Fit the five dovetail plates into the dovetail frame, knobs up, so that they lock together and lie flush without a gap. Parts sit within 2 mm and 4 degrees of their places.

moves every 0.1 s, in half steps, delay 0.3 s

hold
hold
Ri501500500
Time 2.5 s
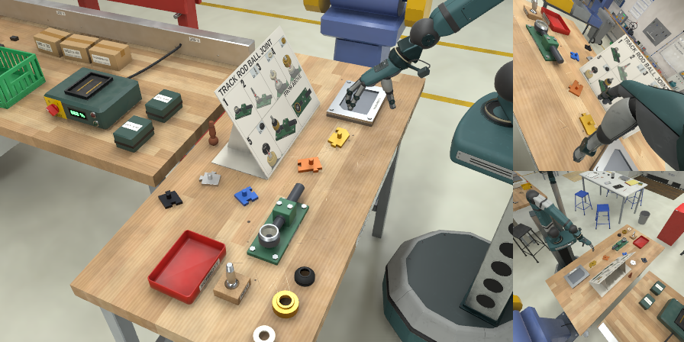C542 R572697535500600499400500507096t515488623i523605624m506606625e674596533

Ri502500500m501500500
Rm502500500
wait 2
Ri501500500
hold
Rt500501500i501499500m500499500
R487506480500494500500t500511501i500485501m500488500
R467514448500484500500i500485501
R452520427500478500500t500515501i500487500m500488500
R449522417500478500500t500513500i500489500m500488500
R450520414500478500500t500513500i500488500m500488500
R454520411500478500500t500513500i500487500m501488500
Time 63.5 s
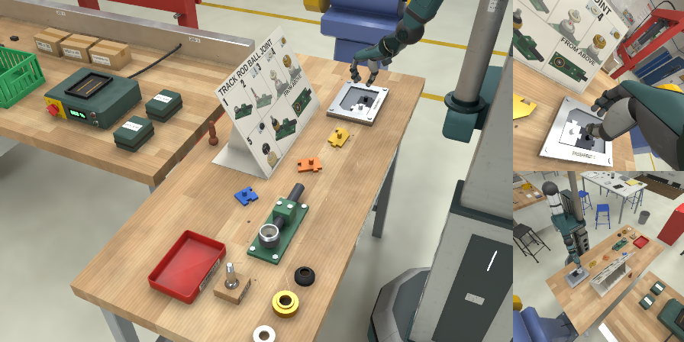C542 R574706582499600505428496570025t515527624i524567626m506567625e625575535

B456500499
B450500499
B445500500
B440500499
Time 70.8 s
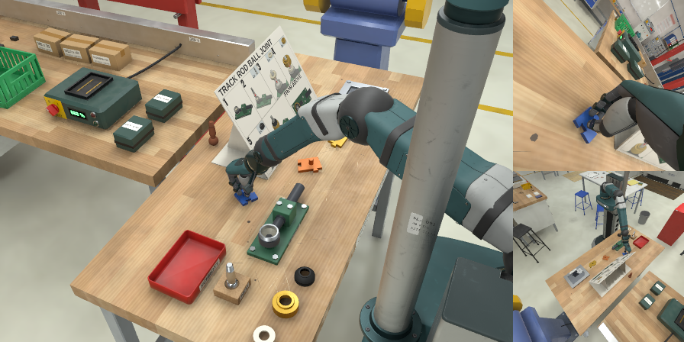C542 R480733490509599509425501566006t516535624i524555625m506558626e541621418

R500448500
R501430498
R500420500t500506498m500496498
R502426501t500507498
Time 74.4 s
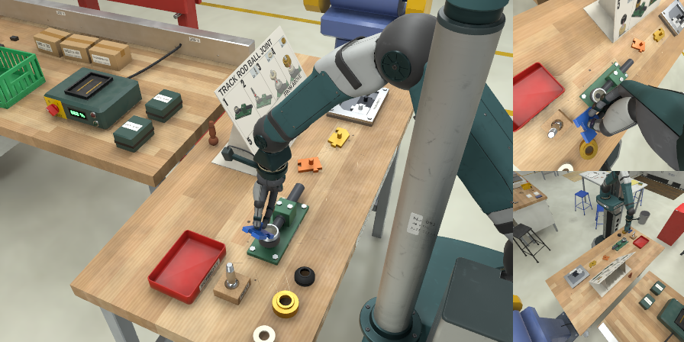C542 R492701431474580447531559574005t515536624i524554626m506558626e547579394

R513498458491532484500
R514498460491532484500
R513500462494532483500
R511500461495532481500
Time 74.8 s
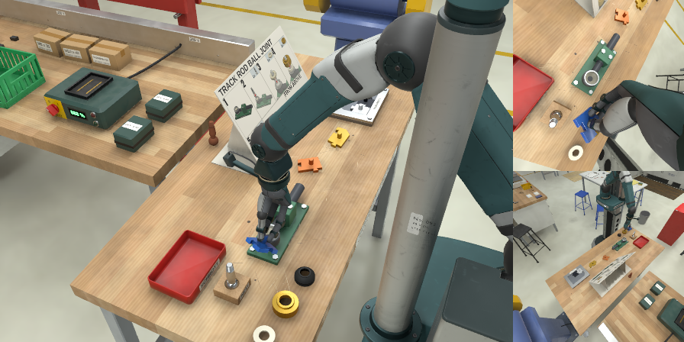C542 R495701421468580448554560559005t515536624i524554626m506558626e546577391

R510498463497532481500
R510498463497532480500
R510498465498532478500
R508498464500530478500
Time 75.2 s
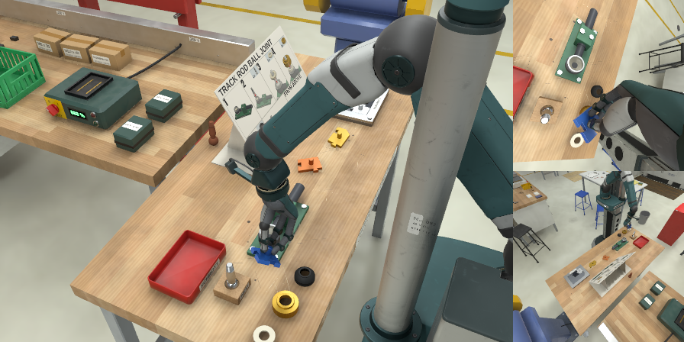C542 R497701413466582453573554541005t515536624i524554626m506558626e545577388

R507500466503530477500
R509500467503530475500
R506498468505528476500
R506498470507528477500
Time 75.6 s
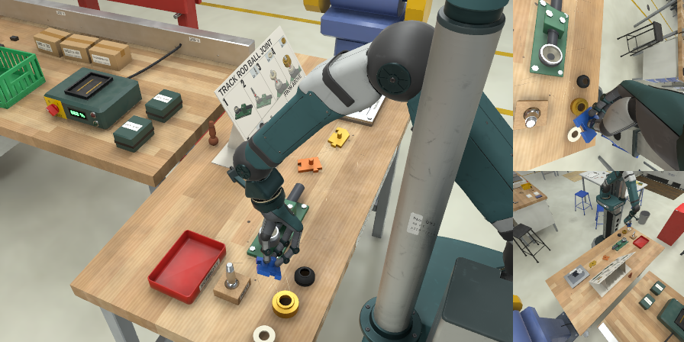C542 R499701406469587461588541522005t515536624i524554626m506557626e542577385

R504498469508526475500
R506498470510526474500
R503498471512526475500
R502498473512524475500
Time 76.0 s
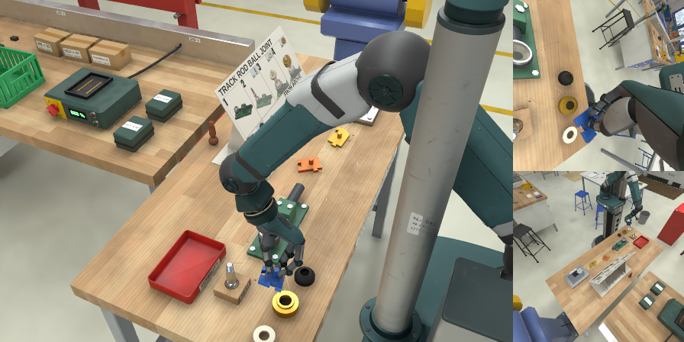C542 R500701399478593471597524503005t515536624i524554626m506557626e538579382

R500500472514524475500
R499500476514522475500
R500500485509514484500
hold
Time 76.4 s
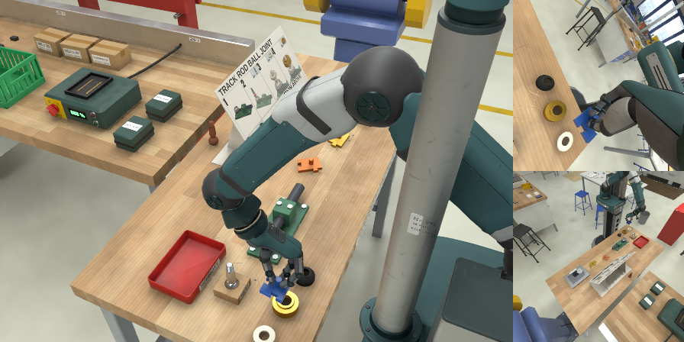C542 R501701393491598482599506486005t515536624i524554626m506557626e534582379

hold
hold
hold
hold
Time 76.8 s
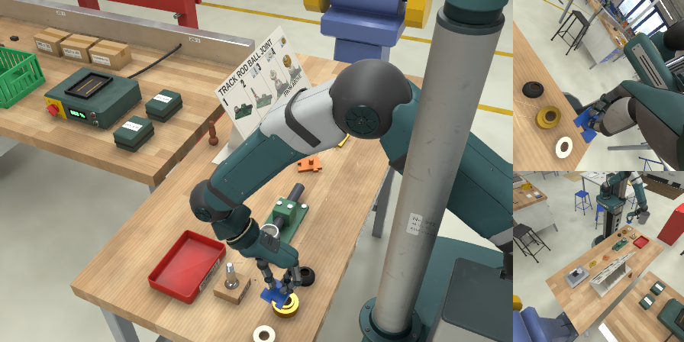C542 R501701390500599488598498478005t515536624i524554626m506557626e530585377

B501500500
B504500500
B509500500
B515500500
B520500500
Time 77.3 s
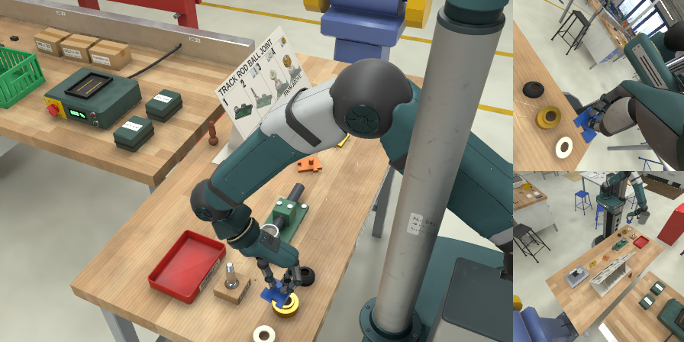C542 R501701391499599488598498478005t515536624i524554626m506557626e530585377

B524500500
B529500500
B534500500
B538500500
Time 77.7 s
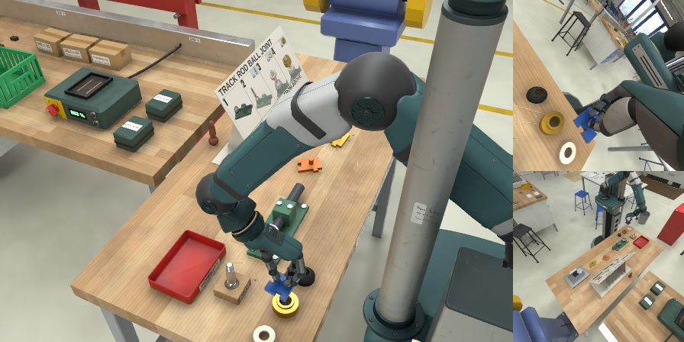C542 R504701396499599488598498478005t515536624i524554626m506557626e533585382

B542500500
B547500501
B551500501
B554500500
